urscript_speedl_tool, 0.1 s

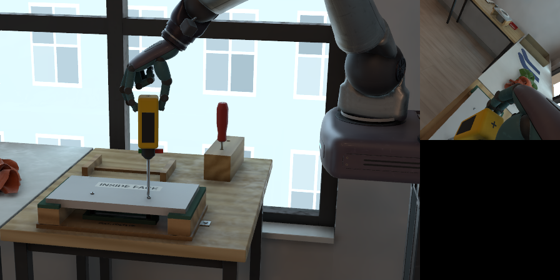R -125 325 1413, 0 100 0, -100 0 -3, 36, tips 14 19 124, 23 69 125, 6 70 125, -10 43 56, -22 42 51. Base. Camera 596, 0 27 96, 100 -2 0

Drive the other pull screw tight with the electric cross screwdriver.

speedl(in_tool([0.000, 0.000, 0.000, 0.00, 0.00, 0.00]), a=5)
rq_move(201)
set_thumb([0.000, 0.000, 0.000])
set_index([0.000, 0.000, 0.000])
set_middle([0.000, 0.000, 0.000])
set_ring([0.000, 0.000, 0.000])
set_little([0.000, 0.000, 0.000])
set_base([0.000, 0.000, 0.00])
